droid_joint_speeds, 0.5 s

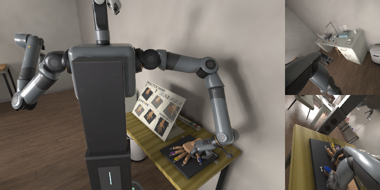R joints -15 87 -113 84 50 68 -48, -105 -489 36, 17 -1 -99, 35 94 5, 12, tips 17 26 107, 26 66 109, 6 44 75, -13 40 67. L joints -6 42 46 140 63 -110 9, 373 450 441, 0 0 -100, -100 0 0, 96, tips 17 13 122, 29 -106 123, 6 -107 125, -18 -107 121. Torso joints 809. Base. Camera -716 -105 716, 91 -9 -42, -10 -99 0

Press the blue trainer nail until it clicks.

[0.13, -0.07, -0.09, -0.19, -0.33, 0.10, 0.47, 0.87, 0.000, 0.000, 0.000, 0.000, 0.000, 0.000, 0.000, 0.000, 0.000, 0.000, 0.000, 0.000, 0.00, 0.00, 0.00, 0.00, 0.00, 0.00, 0.00, 0.00, 0.000, 0.000, 0.000, 0.000, 0.000, 0.000, 0.000, 0.000, 0.000, 0.000, 0.000, 0.000, 0.000, 0.000, 0.000, 0.000]
